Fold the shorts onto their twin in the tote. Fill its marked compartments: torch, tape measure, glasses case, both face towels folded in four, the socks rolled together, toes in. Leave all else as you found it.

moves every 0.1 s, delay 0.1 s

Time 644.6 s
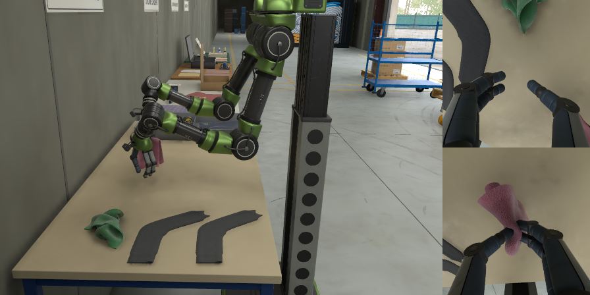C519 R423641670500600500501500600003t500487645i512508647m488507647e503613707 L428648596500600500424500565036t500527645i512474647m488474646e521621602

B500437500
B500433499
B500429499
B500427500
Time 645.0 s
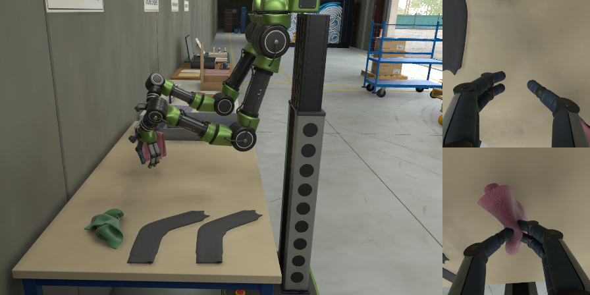C519 R423640695500600500501500600003t500487645i512508647m488507647e503613732 L429648621501600500424500565036t500527645i512474647m488474646e521621627

B500425500
B500425500
B500424500
B500425500
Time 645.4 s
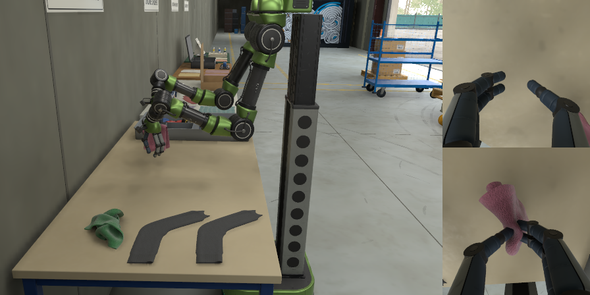C519 R424641726500600500502500600003t500487645i512508647m488507647e504613763 L429648652501600500424500565036t500527645i512474647m488474646e522621658

B499427499
B499431499
B500435500
B500439500
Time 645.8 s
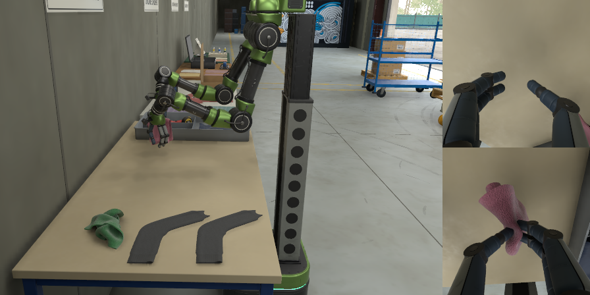C519 R424641757500600500502500600003t500487645i512508647m488507647e504613793 L429648682501600500424501565036t500527645i512474647m488474646e522621688

B500444500
B500450500
B500457500
B500464500
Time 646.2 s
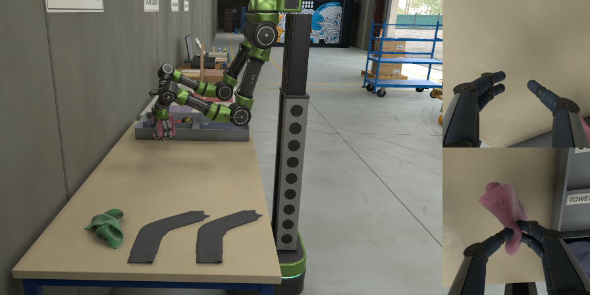C519 R424641780500600500502500600003t500487645i512508647m488507647e504613816 L430648706501600500424501565036t500527645i512474647m488474646e522621711

B500472500
B500480500
B500488500
hold
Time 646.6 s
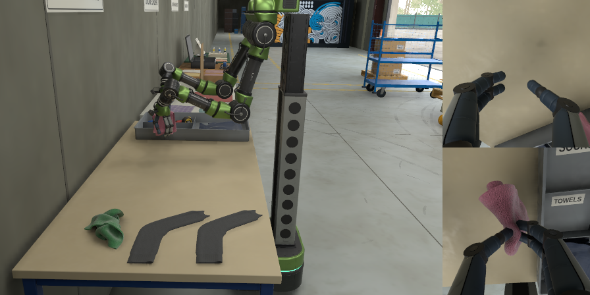C519 R425640793500600500502500600003t500487645i512508647m488507647e505613829 L430647719501600500424501565036t500527645i512474647m488474646e523621724

hold
hold
hold
hold
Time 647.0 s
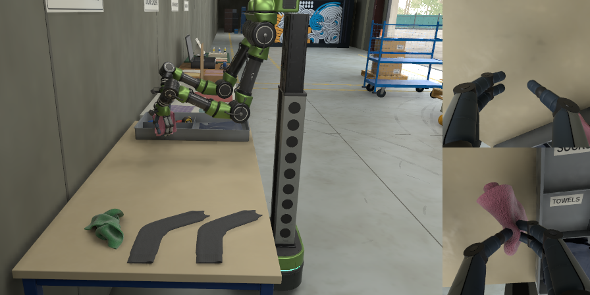C519 R424641793500600500502500600003t500487645i512508647m488507647e505613830 L430648719501600500424500565036t500527645i512474647m488474646e523621725

hold
hold
hold
hold
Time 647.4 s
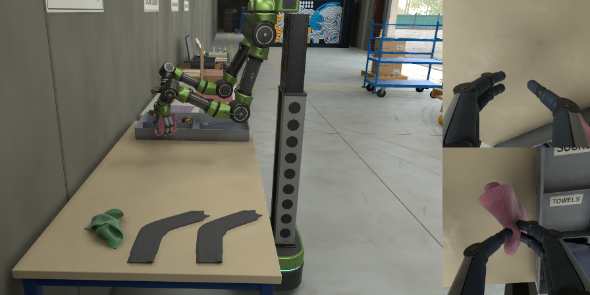C519 R425640794500600500502500600003t500487645i512508647m488507647e505613830 L430648719501600500424500565036t500527645i512474647m488474646e523621725

R503499503
R506500507499500500500
R510500512498500500500
R513501517497500500500
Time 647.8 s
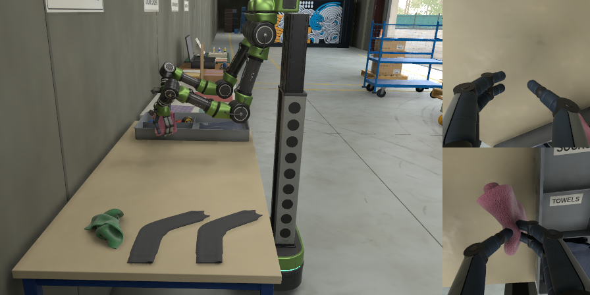C519 R425641794500600500502500600003t500487645i512508647m488507647e505613830 L430648719501600500424500565036t500527645i512474647m488474646e523621725

R517503522496500500500
R519504526495500500500
R519507529495500499500
R517508531495500500500
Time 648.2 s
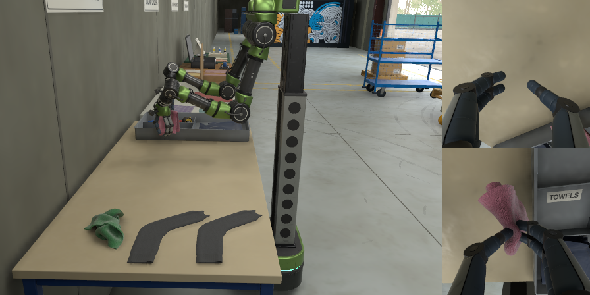C519 R430641800500600496502504600003t500487645i512508646m488507647e511616834 L430648719501600500424500565036t500527645i512474647m488474646e523621725

R514509532494499500500
R512510532493499500500
R509512531492500499500
R507514530491500499500m500478488
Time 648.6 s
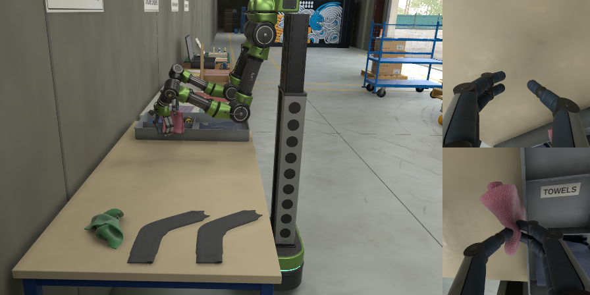C519 R435644810500599489501511599003t500487645i512507646m488507646e517619838 L430648719501600500424500565036t500527645i512474647m488474646e522621725

R506516529491500499500
R506517528491500500500
R505518528491500500500
R504519527491500500500
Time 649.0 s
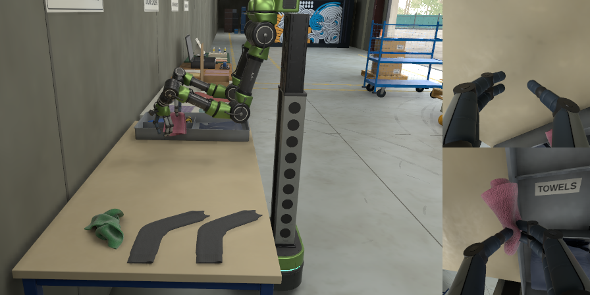C519 R437649819500598479501521598003t500487645i512507646m488507646e521620842 L430648719501600500424500565036t500527645i512474647m488474646e522621725

R503520526491500500500
R502520524492500500500
R502519522492500500500
R501519521492500500500
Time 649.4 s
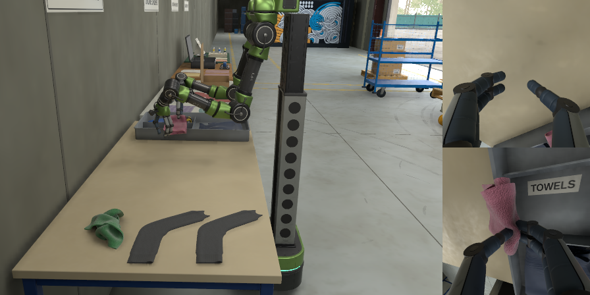C519 R439656827499595469501531595003t500487645i512507646m488507646e523621845 L430648719501600500424500565036t500527645i512474647m488474646e522621725

R501519520491500500500
R501519519492500499500
R501519518492500499500
R501520517492500500500
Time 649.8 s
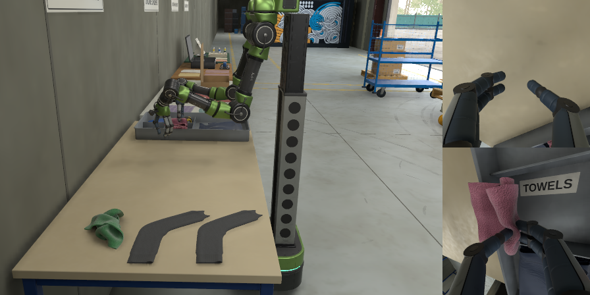C519 R439662834499592460501540592003t500487645i512507646m488507646e523620848 L430648719501600500424500565036t500527645i512474647m488474646e522621725

R501520517492500500500
R501520516492500500500
R501517514493500500500
R501516512494500500500
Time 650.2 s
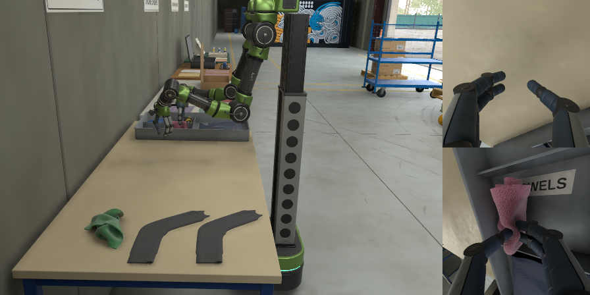C519 R439669839499588452501548588003t500487645i512507646m488506646e520619851 L430648719501600500424500565036t500527645i512474647m488474646e522621725

R501515511495500500500
R500514510496500500500
R501515510496500500500
R501514509496500500500
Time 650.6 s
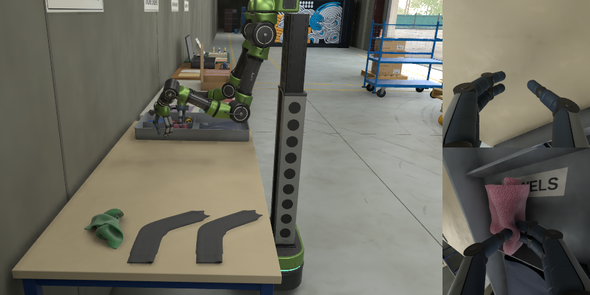C519 R439674843499584446501554584003t500487645i512507646m488506646e517618854 L430648719501600500424500565036t500527645i512474647m488474646e522621725

R501513508496500500500
R501511507496500500500
R501508506
R501506504498500500500
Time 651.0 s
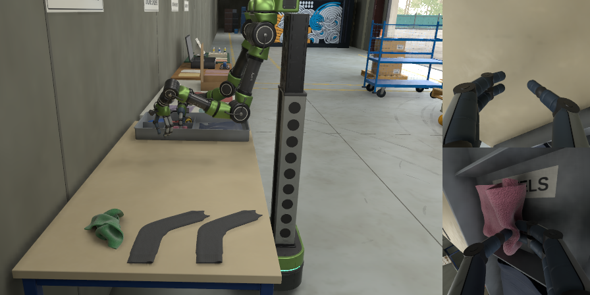C519 R439679846499582442501558582003t500487645i512507646m488506646e514617856 L430648719501600500424500565036t500527645i512474647m488474646e522621725

hold
hold
hold
hold
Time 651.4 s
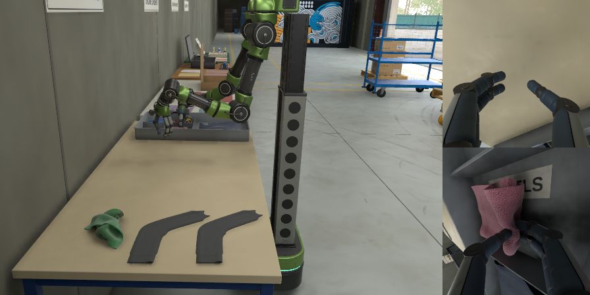C519 R440681847499581441501559581003t500487645i512507646m488506646e513616858 L430648719501600500424500565036t500527645i512474647m488474646e522621725

hold
hold
R500500499
hold
hold
R501499499
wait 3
R501499501504500500500t500526486i500481491m500482491
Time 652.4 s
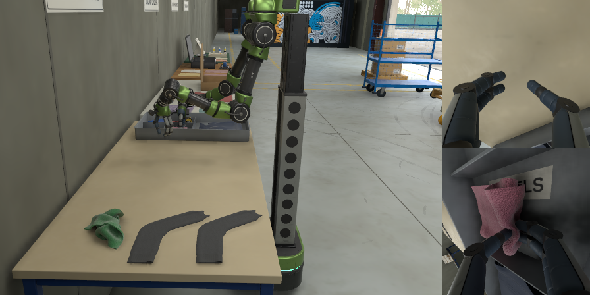C519 R439681846499581441501559581003t500487645i512507646m488506646e513616858 L430648719501600500424500565036t500527645i512474647m488474646e522621725

R501500502509500501500t500512494i500496497m500496497
R501499503513500501500t500494499i500512500m500512500
R501500504515500501500t500488500i500517501m500517501
R501499504515500501500t500486501i500517501m500517501
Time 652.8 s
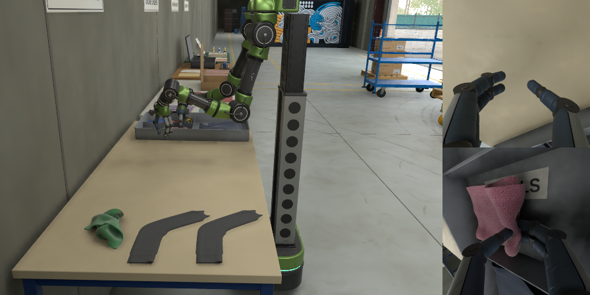C519 R439681847499586449501551586012t500484644i512513646m488513646e515617856 L430648719501600500424500565036t500527645i512474647m488474646e522621725

R501499504515500500500i500511501
R501498504514500500500t500497500i500504500m500504500
R501498504514500500500i500499500m500499500
R501498504515500501500t500501500i500499500m500499500
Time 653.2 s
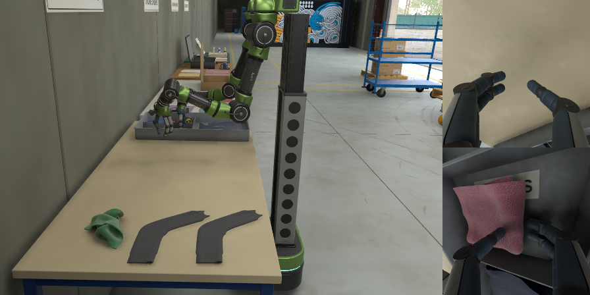C519 R439681849500593464501536593036t500473645i512526647m488526647e518618853 L430648719501600500424500565036t500527645i512474647m488474646e522621725

R501498504514500501500t500501500m500499500
R500497503510500501500
hold
R501499500502500500500
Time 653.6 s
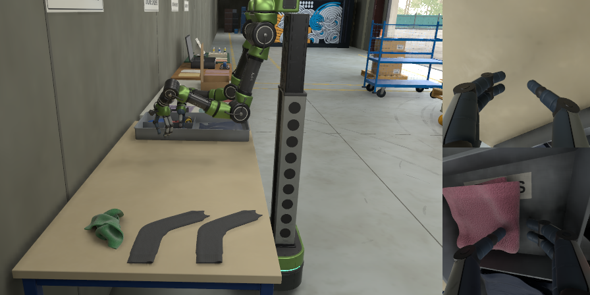C519 R439680851500598478501522598034t500474645i512525647m488525647e521620851 L430648719501600500424500565036t500527645i512474647m488474646e522621725

hold
hold
R501497500t500496500i500504500m500504500
R501494500501500500500t500495500i500505500m500505500
R501490500502500500500
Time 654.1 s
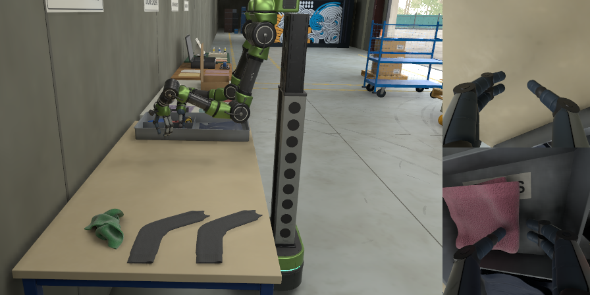C519 R439680851500598479501521598035t500473645i512525647m488525647e521620850 L430648719501600500424500565036t500527645i512474647m488474646e522621725

R501486499
R501482498503500500500
R501478498503500500500
R501476497504500500500
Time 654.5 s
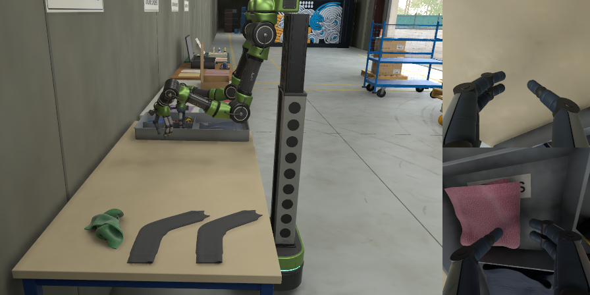C519 R440677851500598481501519598043t500469645i512530647m488530647e521620850 L430648719501600500424500565036t500527645i512474647m488474646e522621725

R501475497504500500500
R501472494504503500500
R500469491503506500500
R500467486503509500500
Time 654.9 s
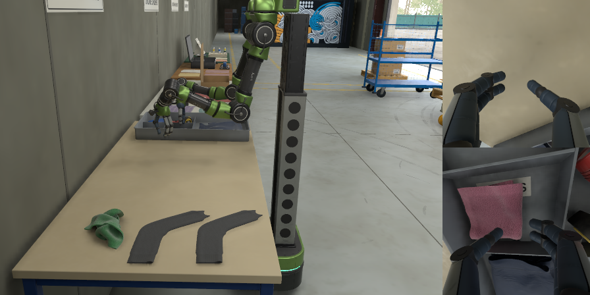C519 R439669850500599486502514599044t500469645i512530647m488530647e522620849 L430648719501600500424500565036t500527645i512474647m488474646e522621725

R500467481503510500500
R499469476503510500500
R498471473502510500500
R498474471502509500500
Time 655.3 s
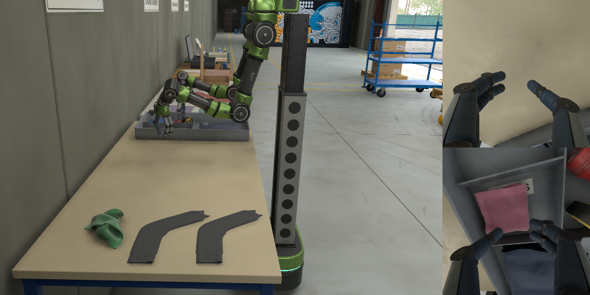C519 R439658844499599489512511599044t500469645i512530647m488530647e524621846 L430648719501600500424500565036t500527645i512474647m488474646e522621725

R498476470502509500500
R499480471502507500500
R499484474501506500500
R499488479501505500500
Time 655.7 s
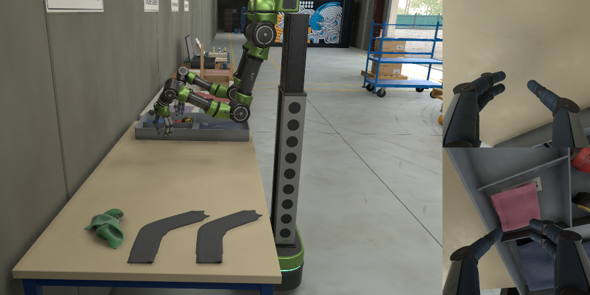C519 R437650835498600492522508597044t500469645i512530647m488530647e524621844 L430648719501600500424500565036t500527645i512474647m488474646e522621725

R499491484
R500495490500502500500
hold
hold
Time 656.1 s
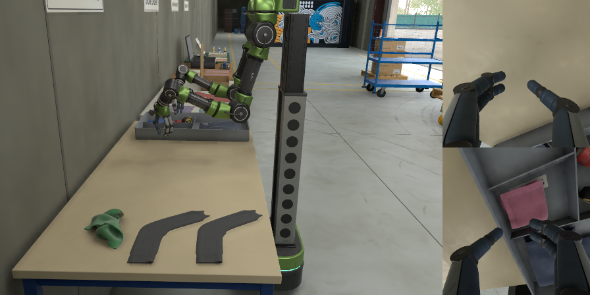C519 R436647829498600493527507596044t500469645i512530647m488530647e524621842 L430648719501600500424500565036t500527645i512474647m488474646e522621725

hold
hold
B500503500
B500509500
R501499500 B500515500
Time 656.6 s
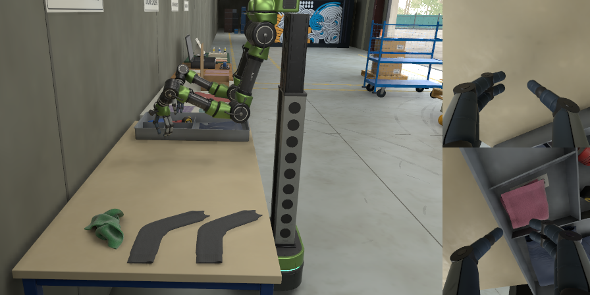C519 R436647828498600493527507596044t500469645i512530647m488530647e524621842 L430648719501600500424501565036t500527645i512474647m488474646e522621724

B500522500
B500528500
B500534500
B500539500
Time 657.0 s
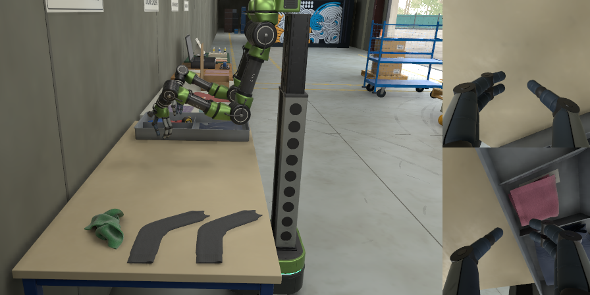C519 R436647819498600493527507596044t500469645i512530647m488530647e524621834 L430648709501600500424501565036t500527645i512474647m488474646e522621716

B500544500
B500549500
B500554500
B500559500
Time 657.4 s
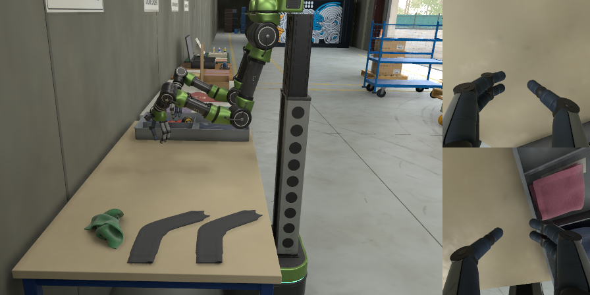C519 R436647800498600493527507596044t500469645i512530647m488530647e523621816 L429648691501600500424501565036t500527645i512474647m488474646e522621699

B500562500
B500565500
B500568499
B500571499
